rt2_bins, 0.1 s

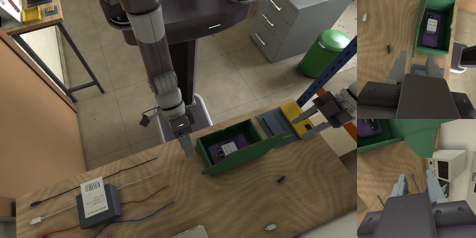R 473 -116 1022, 63 12 -77, 77 5 64, 40. L 513 241 1032, 5 -61 -79, -100 -9 0, 40. Base. Camera 663 -179 1629, -44 9 -90, 27 96 -3

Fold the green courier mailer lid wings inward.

0 133 125 131 128 114 128 147 128 128 128 128 128 128 146 128 128 128
